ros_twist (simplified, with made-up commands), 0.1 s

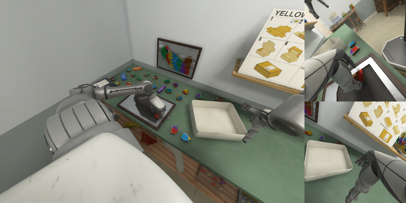R 562 -24 273, 0 0 -100, 100 0 0, 104, tips 9 -10 133, 25 112 135, 7 113 135, -11 113 131. L 437 397 40, 0 0 -100, -26 97 0, 30, tips 13 -20 134, 16 -85 136, 7 -47 78, -11 -44 69. Base. Head 50 47. Camera 107 63 688, 44 52 -73, 77 -64 0

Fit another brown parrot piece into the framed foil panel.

right_twist: {linear: {x: 0.000, y: 0.000, z: 0.000}, angular: {x: 0.00, y: 0.00, z: 0.00}}
right_gripper: {position: 0.104}
right_thumb: {thumb_x: 0.000, thumb_y: 0.000, thumb_z: 0.000}
right_index: {index_x: 0.000, index_y: 0.000, index_z: 0.000}
right_middle: {middle_x: 0.000, middle_y: 0.000, middle_z: 0.000}
right_ring: {ring_x: 0.000, ring_y: 0.000, ring_z: 0.000}
left_twist: {linear: {x: -0.039, y: -0.054, z: 0.088}, angular: {x: 0.03, y: -0.02, z: 0.69}}
left_gripper: {position: 0.036}
left_thumb: {thumb_x: -0.005, thumb_y: 0.026, thumb_z: 0.000}
left_index: {index_x: -0.002, index_y: -0.016, index_z: 0.003}
left_middle: {middle_x: 0.000, middle_y: 0.001, middle_z: 0.010}
left_ring: {ring_x: 0.000, ring_y: 0.000, ring_z: 0.000}
cmd_vel: {linear: {x: 0.000, y: 0.000}, angular: {z: 0.00}}
head: {pan: 0.00, tilt: 0.00}
